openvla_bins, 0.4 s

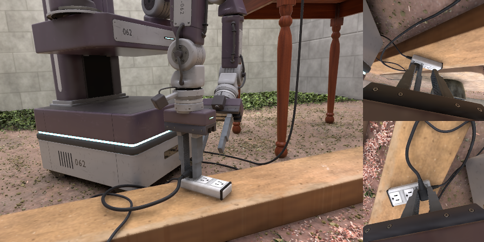R 23 115 578, 4 98 20, -80 -8 59, 21. L 77 64 631, -30 79 -53, 89 4 -44, 40. Camera 342, -5 -98 -20

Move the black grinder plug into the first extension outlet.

128 130 128 127 128 127 88 128 128 128 128 128 128 93
